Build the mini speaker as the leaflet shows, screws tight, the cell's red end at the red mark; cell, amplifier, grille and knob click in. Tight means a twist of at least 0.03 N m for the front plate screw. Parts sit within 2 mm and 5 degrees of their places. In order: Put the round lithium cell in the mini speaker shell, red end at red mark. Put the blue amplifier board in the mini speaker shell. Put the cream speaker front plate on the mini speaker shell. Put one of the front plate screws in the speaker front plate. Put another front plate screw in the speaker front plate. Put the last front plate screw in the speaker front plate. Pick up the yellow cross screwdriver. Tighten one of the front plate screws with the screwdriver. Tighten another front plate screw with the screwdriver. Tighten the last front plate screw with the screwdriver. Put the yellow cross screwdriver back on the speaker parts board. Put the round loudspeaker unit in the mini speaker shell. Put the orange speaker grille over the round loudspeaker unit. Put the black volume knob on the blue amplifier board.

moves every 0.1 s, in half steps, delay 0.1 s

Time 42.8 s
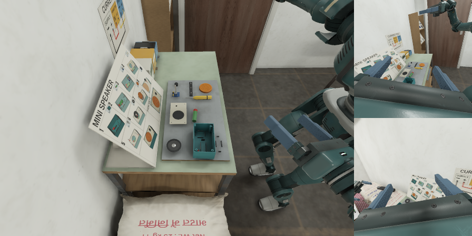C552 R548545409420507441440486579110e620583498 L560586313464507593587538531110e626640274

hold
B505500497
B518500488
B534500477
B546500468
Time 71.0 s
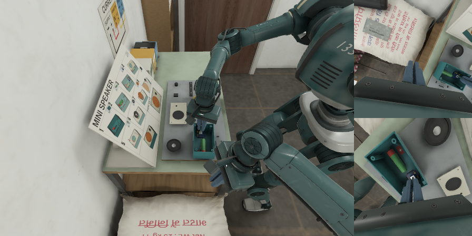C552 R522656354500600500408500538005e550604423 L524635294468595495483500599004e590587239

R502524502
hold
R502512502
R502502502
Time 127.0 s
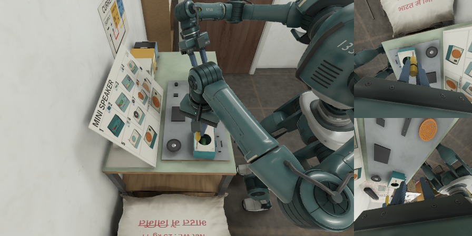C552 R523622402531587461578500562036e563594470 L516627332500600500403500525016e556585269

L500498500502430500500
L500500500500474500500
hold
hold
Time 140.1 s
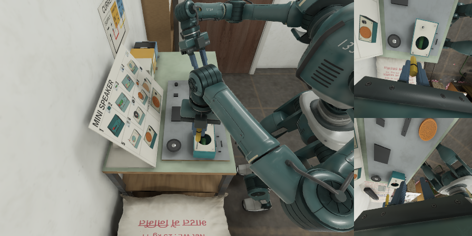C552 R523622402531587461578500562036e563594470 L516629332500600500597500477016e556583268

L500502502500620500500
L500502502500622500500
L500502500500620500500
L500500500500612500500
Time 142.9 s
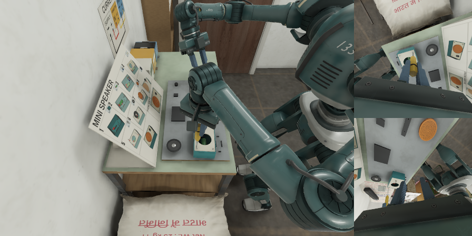C552 R523622402531587461578500562036e563595470 L516628332500600500411499546016e556583268

L500500500500428500500
L500500500500474500500
hold
L500500500500500500500
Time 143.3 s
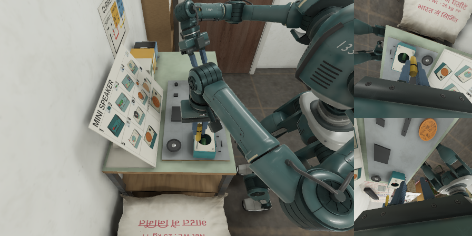C552 R523622402531587461578500562036e563595470 L516628332500600500400500494016e556584268

hold
L500506500
L500512500500508500500
L500514500500548500500
L500510500500594500500
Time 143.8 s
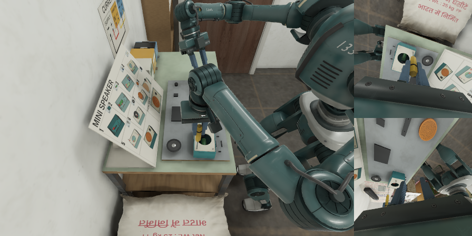C552 R523622402531587461578500562036e563595470 L516629332500600500400500500016e556584268

L500510500500616500500
L500510500500622500500e500496500
L498510500500622500500
L498510500500620500500
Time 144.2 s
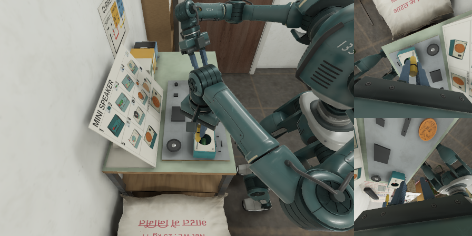C552 R523622402531587461578500562036e563595470 L516629332500600500425500567016e556584268

L498510500500622502500
L498510500500622502500
L498510500500622502500
L498510500500622502500
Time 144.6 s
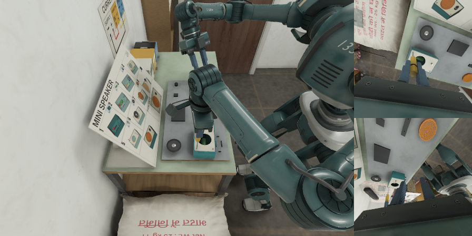C552 R524622402531587461578500562036e563594470 L516629332500600500515500599016e556583269

L498510500500624502500
L498510500500622500500
L496510501500620500500
L498510500500620500500
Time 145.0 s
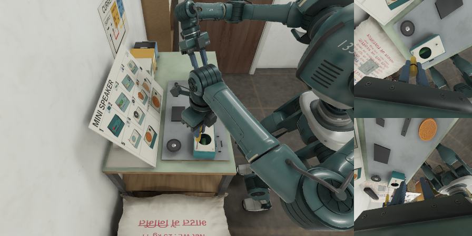C552 R523622402530587461578500562036e563594470 L516629332500600499581500559016e556583269

L498510500502622502500
L498510502502614502500
L498510502500572500500
L498510502500530500500
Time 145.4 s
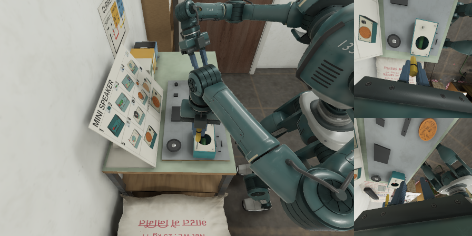C552 R523622402530587461578500562036e563594470 L516629332500600500596500471016e556583269

hold
hold
L498510500502548502500
L500510502502598502500e503494493
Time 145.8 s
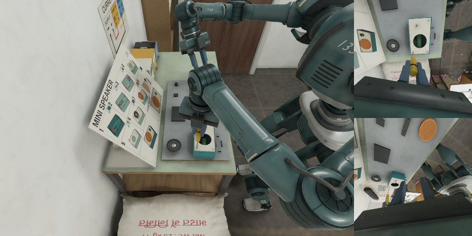C552 R523622402530587461578500562036e563594470 L516629332500600499592500462016e556583269

L500510502502620500500e502496498
L498510502500614500500
L500510502500572500500
L500510502502528500500
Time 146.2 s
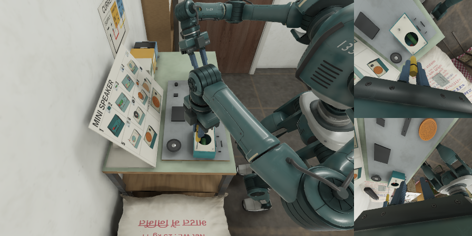C552 R523621402530587461578501562036e563594470 L516629332500600500544500410016e556582268

hold
L498510500502502500500
hold
L500510502500508500500
